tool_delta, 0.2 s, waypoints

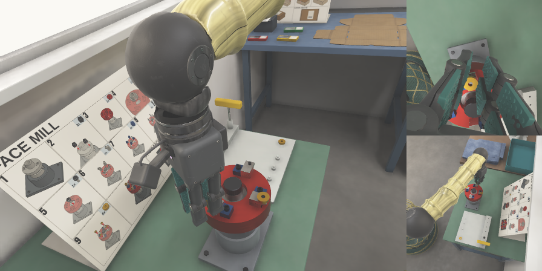R -47 325 254, 0 100 1, -53 -1 85, 17. Base. Camera 522, -8 61 79, 99 14 0

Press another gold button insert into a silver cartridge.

R499501500500500500483 B500500500
